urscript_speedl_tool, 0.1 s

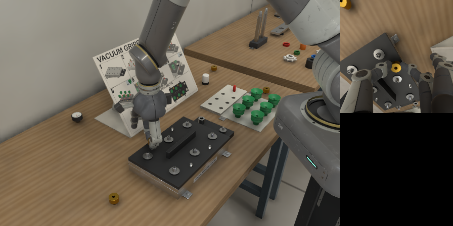R -56 631 787, 0 100 0, -33 0 95, 18, tips 0 -23 175, 30 96 176, 0 19 177, -30 95 176. Base. Camera 1510, 0 56 83, 100 0 0

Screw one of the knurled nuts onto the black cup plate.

speedl(in_tool([0.001, 0.000, 0.008, -0.03, 0.00, 0.86]), a=5)
rq_move(250)
set_thumb([0.000, 0.000, 0.000])
set_index([0.000, 0.000, 0.000])
set_middle([0.000, 0.000, 0.000])
set_ring([0.000, 0.000, 0.000])
set_base([0.000, 0.000, 0.00])
